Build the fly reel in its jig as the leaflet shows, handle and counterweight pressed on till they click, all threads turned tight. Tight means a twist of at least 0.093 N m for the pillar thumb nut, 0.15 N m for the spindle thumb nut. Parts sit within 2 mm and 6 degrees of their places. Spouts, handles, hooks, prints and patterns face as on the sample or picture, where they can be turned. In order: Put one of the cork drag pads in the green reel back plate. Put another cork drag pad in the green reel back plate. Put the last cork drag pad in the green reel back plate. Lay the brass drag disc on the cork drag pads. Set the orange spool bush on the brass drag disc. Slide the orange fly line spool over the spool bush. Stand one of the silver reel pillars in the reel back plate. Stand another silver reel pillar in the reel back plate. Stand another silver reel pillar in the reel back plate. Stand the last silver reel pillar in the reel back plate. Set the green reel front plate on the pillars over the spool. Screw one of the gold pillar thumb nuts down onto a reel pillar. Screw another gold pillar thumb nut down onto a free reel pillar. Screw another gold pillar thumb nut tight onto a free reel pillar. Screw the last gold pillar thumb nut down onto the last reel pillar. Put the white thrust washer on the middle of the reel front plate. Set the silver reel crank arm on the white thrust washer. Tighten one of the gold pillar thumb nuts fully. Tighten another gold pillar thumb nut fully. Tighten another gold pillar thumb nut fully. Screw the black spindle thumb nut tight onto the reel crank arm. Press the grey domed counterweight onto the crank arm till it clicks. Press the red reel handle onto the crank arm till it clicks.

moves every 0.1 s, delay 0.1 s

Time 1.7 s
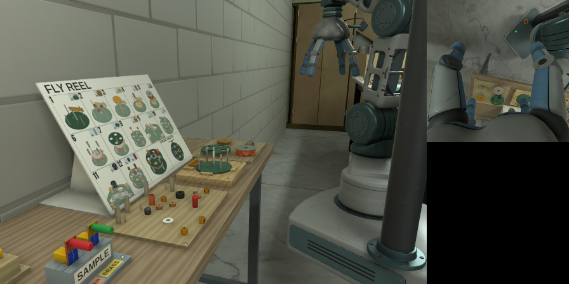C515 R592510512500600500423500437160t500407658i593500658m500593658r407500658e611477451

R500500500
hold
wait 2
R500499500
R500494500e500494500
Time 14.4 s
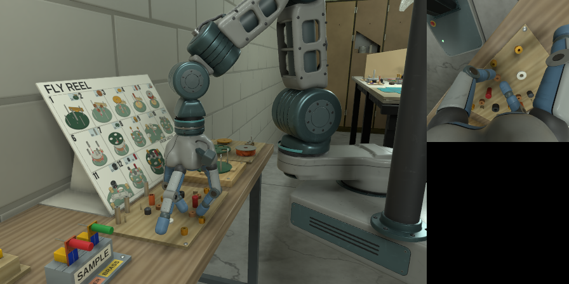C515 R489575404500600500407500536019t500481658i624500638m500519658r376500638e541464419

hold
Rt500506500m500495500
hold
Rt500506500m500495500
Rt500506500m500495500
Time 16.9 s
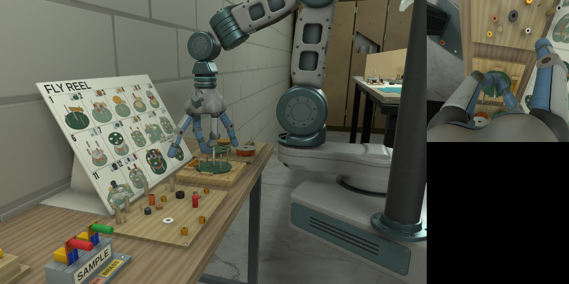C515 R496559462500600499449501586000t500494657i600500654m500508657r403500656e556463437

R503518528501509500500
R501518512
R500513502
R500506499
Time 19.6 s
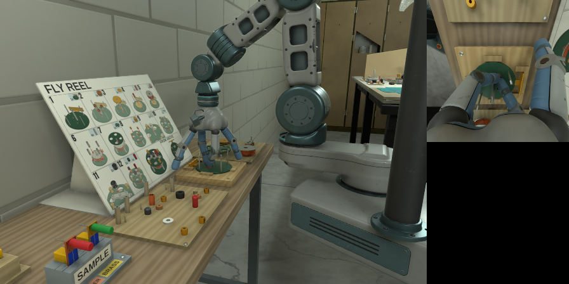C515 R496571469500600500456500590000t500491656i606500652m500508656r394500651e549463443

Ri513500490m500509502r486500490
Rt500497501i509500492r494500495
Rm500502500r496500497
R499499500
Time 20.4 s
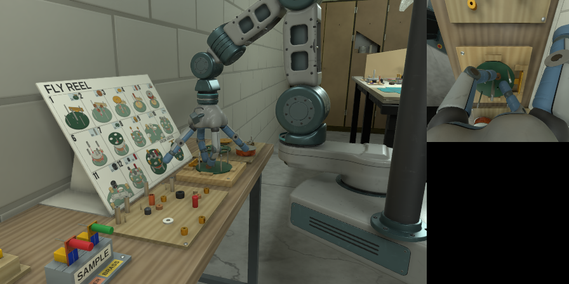C515 R496568469500600500456500590015t500483658i624500638m500517657r376500638e552463441

R499474489500490500500
R498484484500484500500
R497491482500482500500
R498494481499481499500
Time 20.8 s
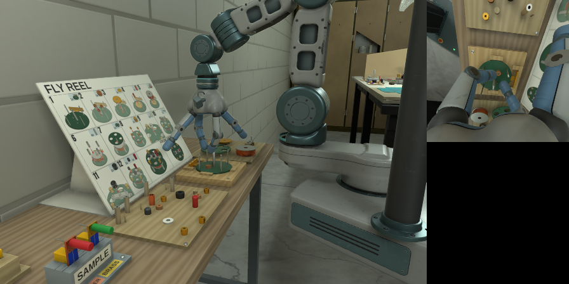C515 R496558464499600501441499581015t500483658i624500638m500517657r376500638e557463438

R498497481499481499500
R497499481500482500500
R498500481500482500500
R498500481500482500500
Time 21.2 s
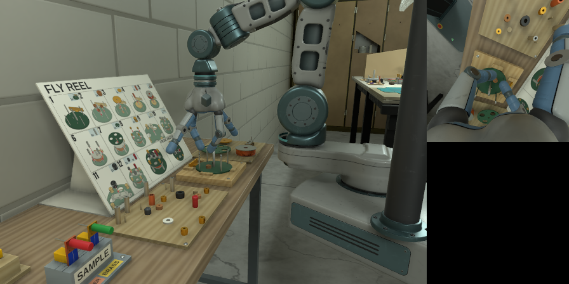C515 R494557455500600500422500562015t500483658i624500638m500517657r376500638e559463437

R498500481500482500500
R497500481500481500500
R498500481499481500500
R498500482499482500500
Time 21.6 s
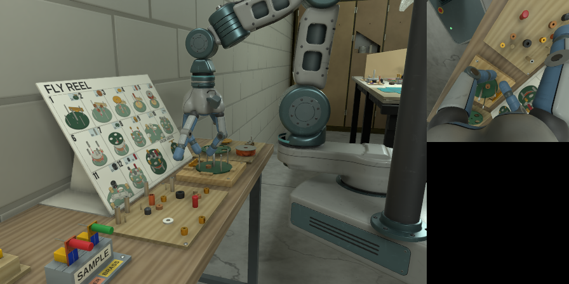C515 R493557447500600501408500538015t500483658i624500638m500517657r376500638e559463436

R498500482500482500500
R498500481500482500500
R498502481500482500500
R498503481500482500500
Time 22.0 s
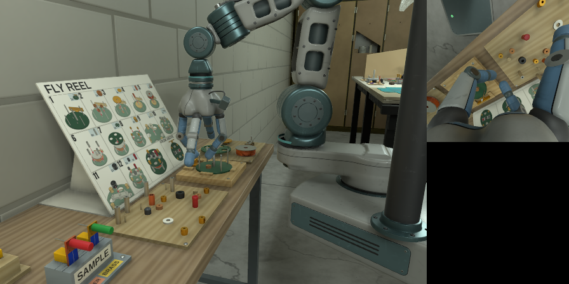C515 R493557439500600500401500512015t500483658i624500638m500517657r376500638e559463436

R497504481500482500500
R497506481500481500500
R498509481499481500500
R498512482499483500500
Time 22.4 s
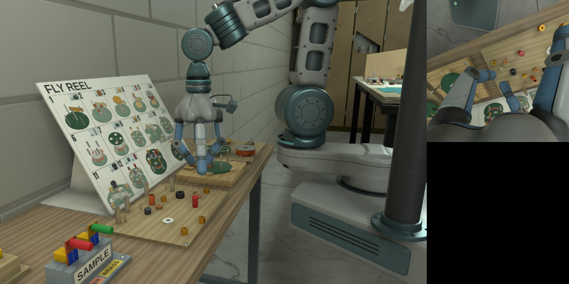C515 R491559431500600501401500484015t500483658i624500638m500517657r376500638e556463435

R498513487500488500500
R499513492500492500500
R500508497
hold
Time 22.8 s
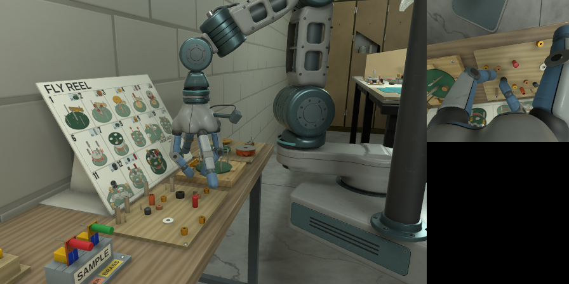C515 R491565426500600500405500468015t500483658i624500638m500517657r376500638e552463434

R500500500
R500500500
R500501500t500498500m500502500
R500506500
R500513500
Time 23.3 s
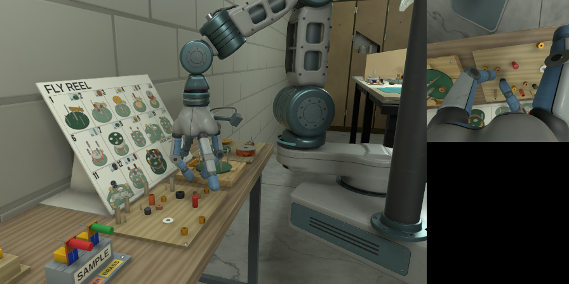C515 R491565426500600500405500468016t500482658i624500638m500518657r376500638e552463434

R500519500
R501522500
R500518500
R500511500
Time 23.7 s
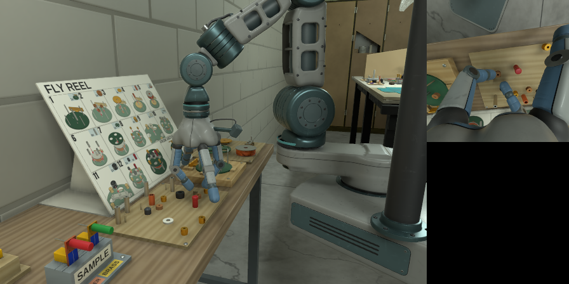C515 R491573426500600500405500468019t500481658i624500638m500519657r376500638e546463433

R500505500
hold
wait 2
Rt500505500m500496500
hold
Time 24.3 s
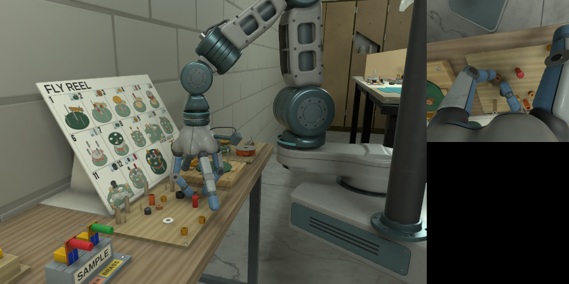C515 R491575426500600500405500468019t500481658i624500638m500519657r376500638e545463433

Rt500505500
Rt500505500m500496501
Rt500505500m500496500
Rt500505500m500495500
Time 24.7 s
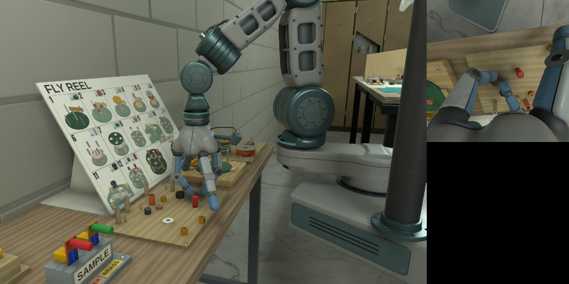C515 R491575426500600500405500468007t500488658i624500638m500515658r376500638e545463433

Rt500506500m500494500
Rt500503498i500500501m500496498r501500501
Rt500507496i497500503m500490495r505500504
Rt500507496i494500505m500489494r507500506
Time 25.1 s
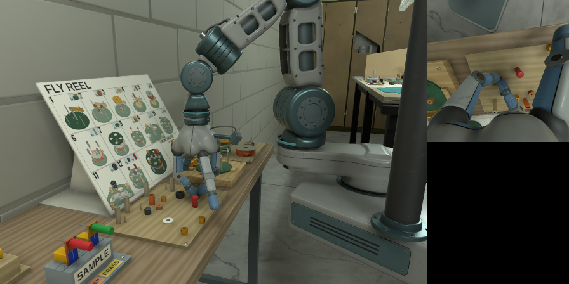C515 R491575426500600500405500468000t500493657i624500638m500510657r376500638e545463433

R500497500t500508497i493500506m500489495
R501491500t500508496i493500505m500488494r507500505
R500480500i493500505m500487493r507500505
R500466500t500509495i493500505m500486492r507500505
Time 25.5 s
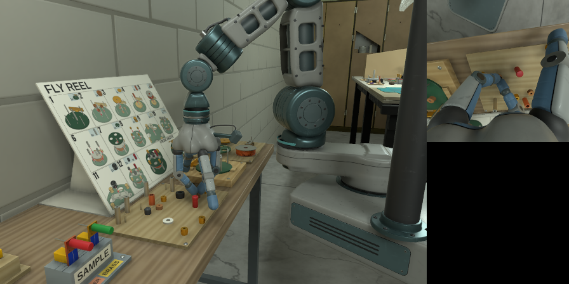C515 R491573426500600500405500468000t500494657i616500644m500509657r384500645e548463434

R501457504i493500505m500485492r507500505
R502453509500499500500i493500505r507500505
R503462522500498499500i493500504r507500504
R506480540500497499500i493500504m500485491r507500504
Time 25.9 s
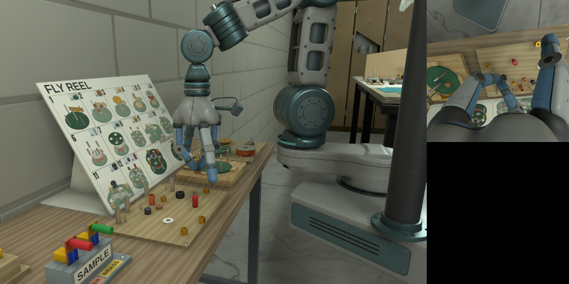C515 R491555429499600500405499467000t500494657i608500650m500509657r392500650e559463436

R508495552500497499500i492500504r508500504
R509500556500496500500i492500504r507500504
R509500555500496500500
R509500555501497500500
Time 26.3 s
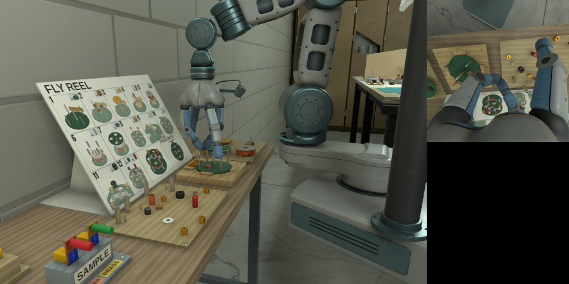C515 R495552450500600499407500463000t500494657i600500655m500508657r401500655e563463443

R509501556501497500500
R509501555501496500500r501500500
R508511544501497500500
R505529526
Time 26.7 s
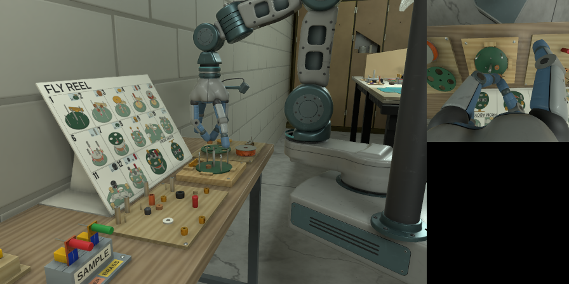C515 R498552471500600500409500458000t500494657i598500656m500508657r402500656e562463448

R502536510
R500529502500500500500
R500517499
hold
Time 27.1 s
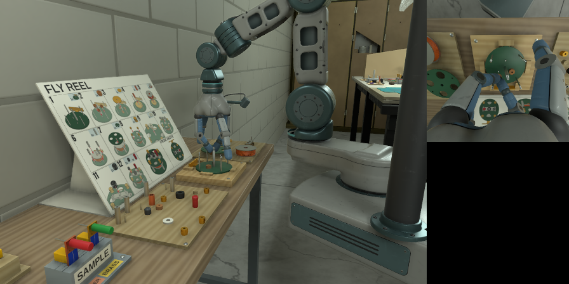C515 R499565478500600499410500457000t500494657i598500656m500508657r403500656e556463453

R500501499
hold
hold
R500505500
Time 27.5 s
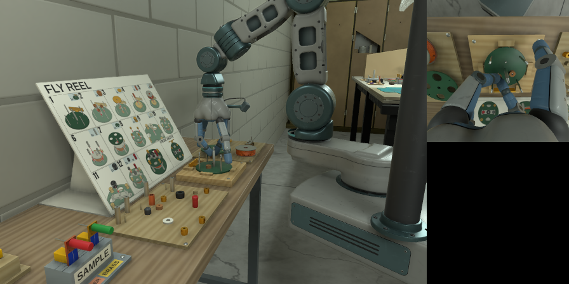C515 R500566478500600500410500457000t500494657i598500656m500508657r403500656e556463453

R500510500
R500512500
R500510500
R500508500
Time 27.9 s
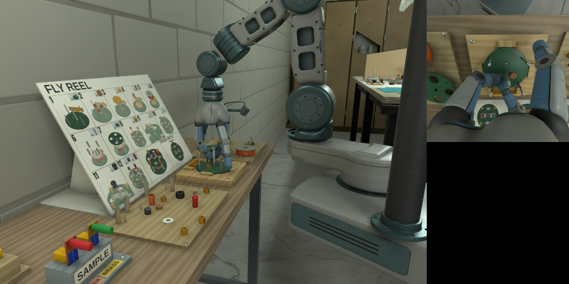C515 R499570478500600500410500457000t500494657i598500656m500508657r403500656e554464454

R500509500
R500510500
R500511500
hold
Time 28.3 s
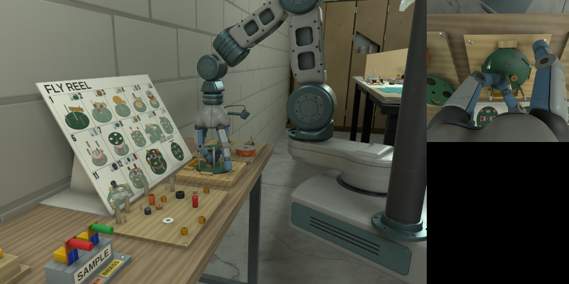C515 R500571478499600500410499457000t500494657i598500656m500509657r403500656e553464455

hold
R500506500
R500502500
R500501500
hold
